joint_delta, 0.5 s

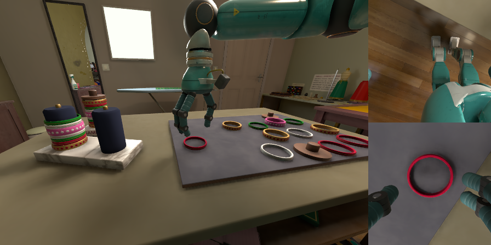R joints 80 79 -60 121 -90 86 147, 421 -256 68, 0 0 -100, -7 100 0, 69, tips 0 -43 146, 12 43 147, -12 42 147. L joints 106 68 -37 124 -57 115 0, 328 179 304, 0 0 -100, 0 -100 0, 126, tips 0 75 145, 12 -74 147, -12 -74 147. Torso joints 434. Base. Head -34 20. Camera 180 -52 191, 78 -53 -34, -56 -83 0

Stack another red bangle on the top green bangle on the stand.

R466479482484455469496501t500500500i500500500m500501500 B500500500 E501500
